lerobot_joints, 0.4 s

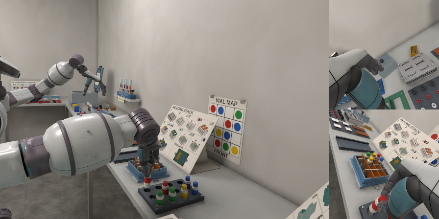R joints 9 88 37 93 118 -66 -41, 655 -602 98, 8 11 -99, 77 63 13, 2, tips 21 42 153, 24 75 155, 9 54 84. L joints 125 62 -53 110 75 -97 41, 716 338 287, 0 0 -100, -100 0 0, 119, tips 22 14 152, 30 -130 154, 6 -130 154. Torso joints 283. Base. Camera 268 -1270 458, 55 82 -16, 84 -55 5
{"right_j1.pos": 8.8, "right_j2.pos": 88.0, "right_j3.pos": 36.7, "right_j4.pos": 92.7, "right_j5.pos": 118.1, "right_j6.pos": -65.8, "right_j7.pos": -41.3, "right_grip.pos": 2, "right_thumb_x.pos": 21.5, "right_thumb_y.pos": 42.1, "right_thumb_z.pos": 152.9, "right_index_x.pos": 24.0, "right_index_y.pos": 74.8, "right_index_z.pos": 154.9, "right_middle_x.pos": 8.8, "right_middle_y.pos": 54.3, "right_middle_z.pos": 84.3, "left_j1.pos": 125.3, "left_j2.pos": 62.4, "left_j3.pos": -53.5, "left_j4.pos": 109.8, "left_j5.pos": 75.1, "left_j6.pos": -97.5, "left_j7.pos": 41.0, "left_grip.pos": 100, "left_thumb_x.pos": 21.5, "left_thumb_y.pos": 13.7, "left_thumb_z.pos": 151.9, "left_index_x.pos": 29.9, "left_index_y.pos": -129.6, "left_index_z.pos": 153.6, "left_middle_x.pos": 5.8, "left_middle_y.pos": -130.1, "left_middle_z.pos": 154.5, "t1.pos": 283.0, "forward.pos": 0.0, "left.pos": 0.0, "turn_left.pos": 0.0}

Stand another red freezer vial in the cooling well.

{"right_j1.pos": 8.8, "right_j2.pos": 96.0, "right_j3.pos": 37.8, "right_j4.pos": 92.6, "right_j5.pos": 122.4, "right_j6.pos": -64.2, "right_j7.pos": -36.4, "right_grip.pos": 0, "right_thumb_x.pos": 23.1, "right_thumb_y.pos": 53.6, "right_thumb_z.pos": 149.5, "right_index_x.pos": 25.7, "right_index_y.pos": 63.6, "right_index_z.pos": 151.7, "right_middle_x.pos": 8.8, "right_middle_y.pos": 54.3, "right_middle_z.pos": 79.1, "left_j1.pos": 125.2, "left_j2.pos": 62.3, "left_j3.pos": -53.5, "left_j4.pos": 109.7, "left_j5.pos": 75.1, "left_j6.pos": -97.4, "left_j7.pos": 41.0, "left_grip.pos": 100, "left_thumb_x.pos": 21.5, "left_thumb_y.pos": 13.7, "left_thumb_z.pos": 151.9, "left_index_x.pos": 29.9, "left_index_y.pos": -129.6, "left_index_z.pos": 153.6, "left_middle_x.pos": 5.8, "left_middle_y.pos": -130.1, "left_middle_z.pos": 154.5, "t1.pos": 283.3, "forward.pos": -0.1, "left.pos": -0.2, "turn_left.pos": 0.0}
